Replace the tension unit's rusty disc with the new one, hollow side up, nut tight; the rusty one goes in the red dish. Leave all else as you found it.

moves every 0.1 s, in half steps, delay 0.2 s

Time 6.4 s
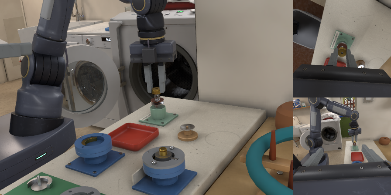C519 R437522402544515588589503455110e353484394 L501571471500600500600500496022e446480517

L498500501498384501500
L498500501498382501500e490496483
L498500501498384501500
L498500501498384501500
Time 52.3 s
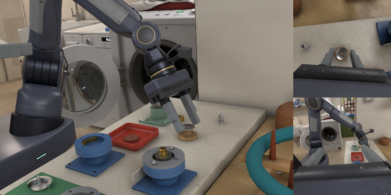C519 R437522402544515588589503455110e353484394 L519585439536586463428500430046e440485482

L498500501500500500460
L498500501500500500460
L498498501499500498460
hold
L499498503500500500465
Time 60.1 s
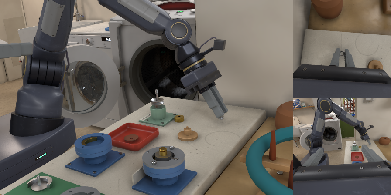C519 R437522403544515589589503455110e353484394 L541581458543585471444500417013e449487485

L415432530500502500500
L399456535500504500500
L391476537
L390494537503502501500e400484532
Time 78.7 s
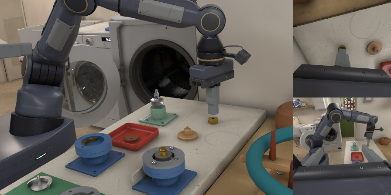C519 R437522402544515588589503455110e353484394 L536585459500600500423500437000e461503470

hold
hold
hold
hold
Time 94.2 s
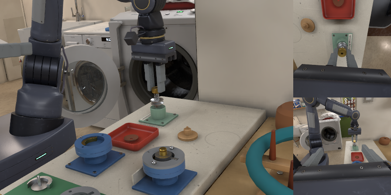C519 R437522403544515588589503455110e353484394 L501571471500600500437500578023e439478506

L498498501500616500500
L500498500500618500500
L500498500500618500500
L500498500499618498500
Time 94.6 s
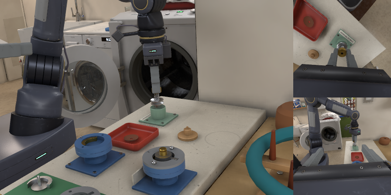C519 R437522403544515588589503455110e353484394 L501571471499600500522500598023e442479510

L500498500499616498500
L500498500501616497500
L500498500501618497500
L498498501499616498500
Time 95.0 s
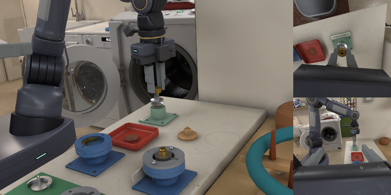C519 R437522403544515588589503455110e353484394 L501571471499600500590500544023e444479514

L498498501499616498500
L498498501501616497500
L498498501501616497500
L498498501500620500500
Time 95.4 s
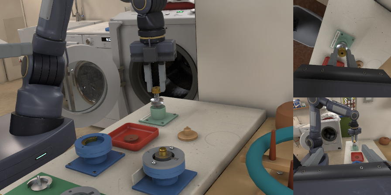C519 R437522403544515588589503455110e353484394 L501571471500600500591500459023e446480517

L498498501500618500500e503502503
L498498501499618498500
L498498501501618497500
L498498501502610499500
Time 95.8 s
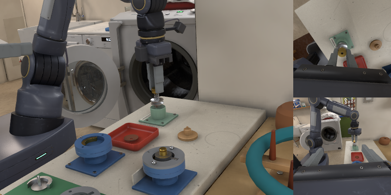C519 R437522403544515588589503455110e353484394 L501571471500600500525500403023e447481519

L498498501500570500500
hold
L498498501500504500500
hold
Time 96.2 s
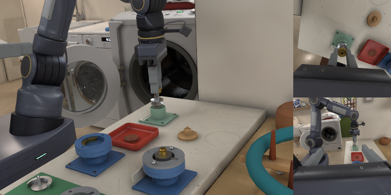C519 R437522403544515588589503455110e353484394 L501571471500600500473500404023e448481520

L498498501500500500510
L498498501500500500508
hold
hold
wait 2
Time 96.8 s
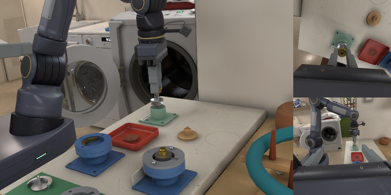C519 R437522403544515588589503455110e353484394 L501571471500600500472500404031e448481520

L498498501500492500500
L498498501500450500500
L498500501500406500500
L498500501498386501500
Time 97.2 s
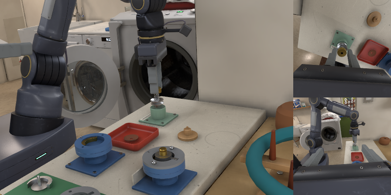C519 R437522403544515588589503455110e353484394 L501571471500600500488500401031e447481520

L498498501498382501500
L499498503500384500500
L499498503500382500500
L498500501498382501500e491496484
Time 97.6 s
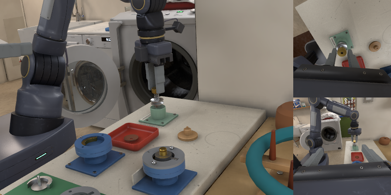C519 R437522403544515588589503455110e353484394 L501571471500600500568500427031e446480518

L498500501498384501500
L498498501500384500500
L498498501500384500500
L498498501498384501500
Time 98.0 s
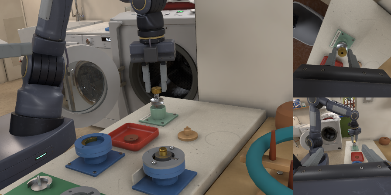C519 R437522403544515588589503455110e353484394 L501571471500600500600500508031e444480515

L498500501498382501500
L499500503498382501500e490496478
L498498501498386501500
L498498501500384500500
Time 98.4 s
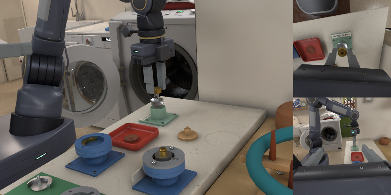C519 R437522403544515588589503455110e353484394 L501571471500600500556500583031e442479512

L499500503500382500500
L498500501498382501500
L498498501498384501500
L498498501498384501500e485500467
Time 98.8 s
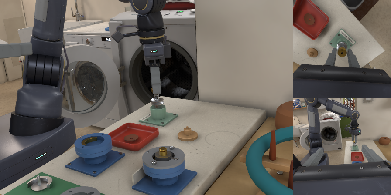C519 R437522403544515588589503455110e353484394 L501571471500600500472500596031e440478508

L498498501498382501500
L498500501500382500500
L499500503500382500500
L499500503498384501500
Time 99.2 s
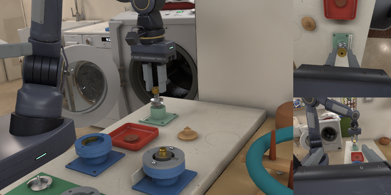C519 R437522403544515589589503455110e353484394 L501571471500600500408500538031e436478501

L498498501498392501500
L498498501500434500500
L500498500500476500500
L499500503
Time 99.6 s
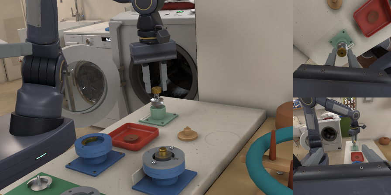C519 R437522402544515589589503455110e353484394 L501571471500600500406500467031e433479493

hold
L499500503500502500469
hold
L498498501
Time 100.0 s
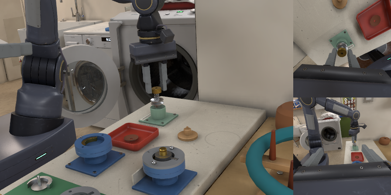C519 R437522403544515588589503455110e353484394 L501571471500600500406500465031e433479493

L498498501
hold
hold
L498498501500508500500
L498498501500548500500
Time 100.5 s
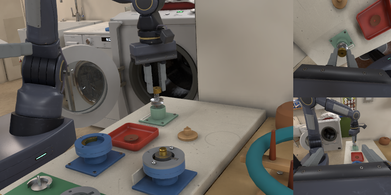C519 R437522403544515588589503455110e353484394 L501571471500600500406500466023e433479492

L498498501500594500500
L498498501500614500500
L498498501500616500500
L498498501499616498500
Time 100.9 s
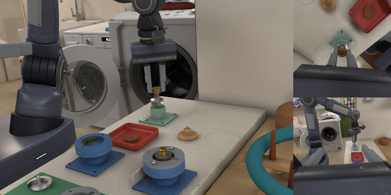C519 R437522403544515588589503455110e353484394 L501571471500600500401500513023e436478500

L498498501499618498500
L498498501500618500500
L498498501500616500500e511502519
L498498501499618498500
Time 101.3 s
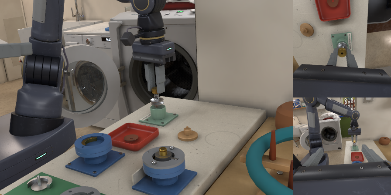C519 R437522403544515588589503455110e353484394 L501571471500600500447500585023e440478507

L498498501499616498500
L500498500502620499500
L500498500502616499500
L500498500499618498500
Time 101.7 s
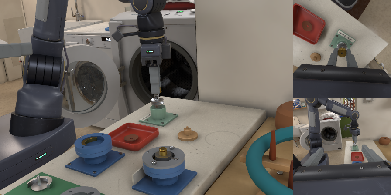C519 R437522403544515588589503455110e353484394 L501571471500600500532500595023e442479512

L500498500499618498500
L498498501501616497500
L498498501501618497500
L498498501501616497500
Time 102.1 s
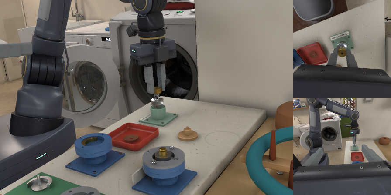C519 R437522403544515588589503455110e353484394 L501571471499600500594501534023e445480515

L498498501501618497500
L498498501502620499500
L498498501500618500500
L498498501500616500500e503502503
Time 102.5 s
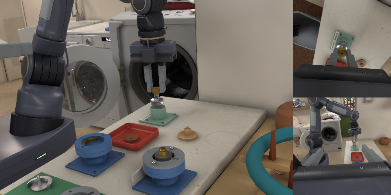C519 R437522403544515588589503455110e353484394 L501571471500600501586500449023e446480518

L498498501500616500500
L498498501502618499500
L498498501501608497500
L498498501500568500500
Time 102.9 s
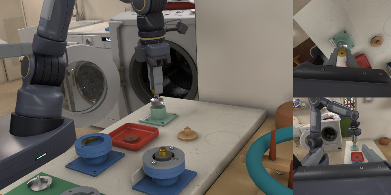C519 R437522403544515588589503455110e353484394 L501571471500600500514500401023e447481519

L498498501500524500500
L498498501500504500500
hold
hold
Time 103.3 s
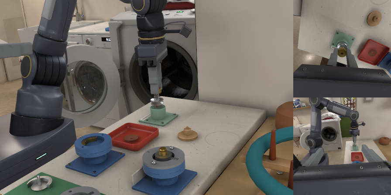C519 R437522403544515588589503455110e353484394 L501571471500600500473500404023e448481520

L498498501500500500510
L498498501500500500508
hold
hold
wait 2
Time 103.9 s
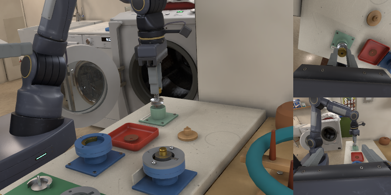C519 R437522403544515588589503455110e353484394 L501571471500600500472500404031e448481520

L498498501500492500500
L498498501500450500500
L499498503500406500500
L498500501498386501500
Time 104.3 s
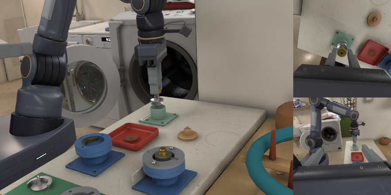C519 R437522403544515588589503455110e353484394 L501571471500600500488500401031e448481520

L498500501498384501500
L498498501500382500500
L498498501500386500500
L498500501498382501500e491496484
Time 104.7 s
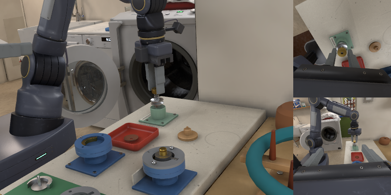C519 R437522403544515588589503455110e353484394 L501571471500600500568500427031e446481518

L498500501498382501500
L498498501500382500500
L499498503500382500500
L499498503498382501500
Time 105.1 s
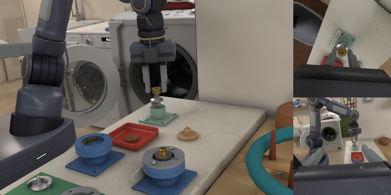C519 R437522403544515589589503455110e353484394 L501571471500600500600500507031e445480515

L498500501498384501500
L498500501498384501500e490496478
L498498501500384500500
L498498501500386500500
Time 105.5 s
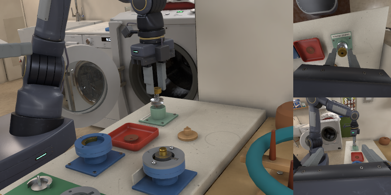C519 R437522403544515588589503455110e353484394 L501571471500600500556500583031e443479512

L498500501498384501500
L499500503498382501500
L499498503498380501500
L500498500498384501500e485498467
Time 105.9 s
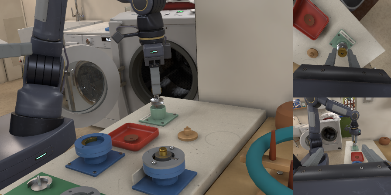C519 R437522403544515588589503455110e353484394 L501571471500600500472500596031e440478508

L498500501500384500500
L498498501500384500500
L499498503498382501500
L499500503498384501500
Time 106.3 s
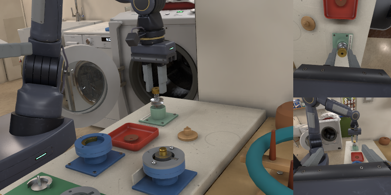C519 R437522402544515588589503455110e353484394 L501571471500600500408500539031e437478501

L498500501500392500500
L498498501500432500500
L498498501500476500500
hold
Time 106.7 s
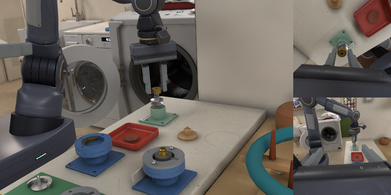C519 R437522402544515589589503455110e353484394 L501571471500600500406500467031e433479493

hold
L499498503500502500469
hold
hold
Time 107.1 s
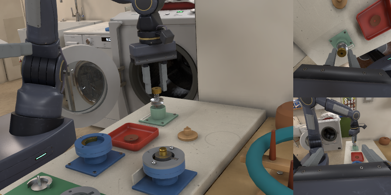C519 R437522403544515588589503455110e353484394 L501571471500600500406500465031e433479493

L498500501
L498500501500508500500
L498500501500548500500
L498500501500594500500
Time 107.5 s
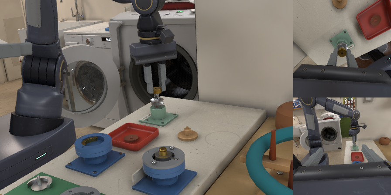C519 R437522403544515588589503455110e353484394 L501571471500600500405500468024e433479493

L498500501500614500500
L498500501500618500500
L498500501500616500500
L498500501500618500500
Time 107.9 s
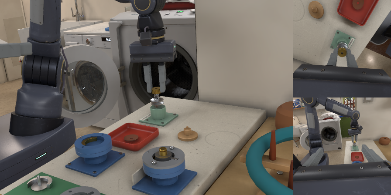C519 R437522403544515588589503455110e353484394 L501571471500600500410500544024e437478502

L498500501500616500500
L498500501500618500500
L498500501500614500500e509502516
L498500501500616500500
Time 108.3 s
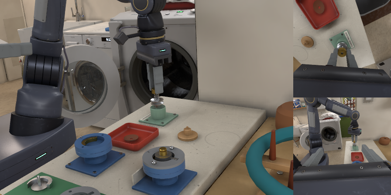C519 R437522403544515588589503455110e353484394 L501571471500600500478500598024e441479509

L500500500500616500500
L500500500501620497500
L500500500501616497500
L500500500502616499500
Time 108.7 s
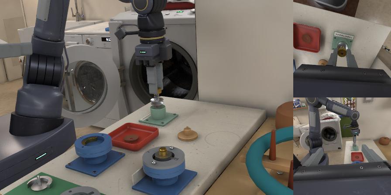C519 R437522403544515588589503455110e353484394 L501571471499600500562500578024e443479513

L500500500502618499500
L498500501499616498500
L498500501499616498500
L498500501501618497500
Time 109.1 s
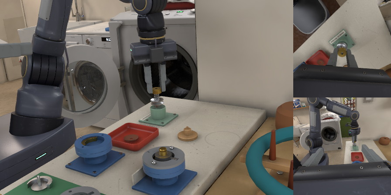C519 R437522403544515588589503455110e353484394 L501571471499600500600501502024e445480516

L498500501501616497500
L498500501499618498500
L498500501500618500500
L498500501502616499500e503502503
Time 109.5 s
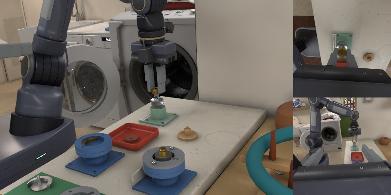C519 R437522403544515588589503455110e353484394 L501571471500600500564500423024e447481518

L498500501501618497500
L498500501500610500500
L498500501500570500500
L498500501500522500500
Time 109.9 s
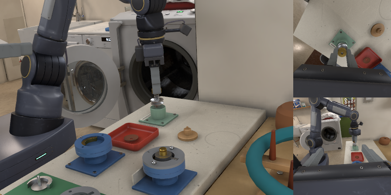C519 R437522403544515588589503455110e353484394 L501571471500600500482500402024e448481520

hold
hold
L498500501500500500510
L498500501500500500507
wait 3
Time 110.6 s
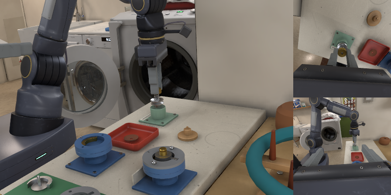C519 R437522403544515588589503455110e353484394 L501571471500600500473500404024e448481520

L498498501
L498498501500474500500
L498498501500430500500
L498498501500398500500
